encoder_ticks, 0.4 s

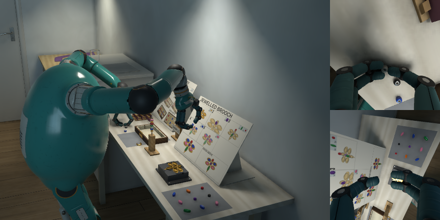R joints 83 95 -60 125 -90 83 34, 420 -337 269, 33 -7 -94, -90 -32 -29, 22, tips 0 -20 130, 12 19 131, -12 19 130. L joints 56 88 -77 115 -101 59 10, 342 388 -2, 0 0 -100, 83 -56 0, 6, tips 0 14 129, 12 -11 130, -12 -7 130. Torso joints 483. Base. Camera -249 -1582 846, 38 86 -34, 92 -39 2
2996,3127,1360,3466,1024,2990,2434,22,0,-20,130,12,19,131,-12,19,130,2680,3048,1173,3358,895,2724,2157,6,0,14,129,12,-11,130,-12,-7,130,483,0,0,2048

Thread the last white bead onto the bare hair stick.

2996,3128,1361,3467,1024,2991,2434,22,0,-20,130,12,19,130,-12,19,130,2682,3053,1175,3361,899,2727,2155,4,0,12,129,12,-10,130,-12,-8,130,483,0,0,2048
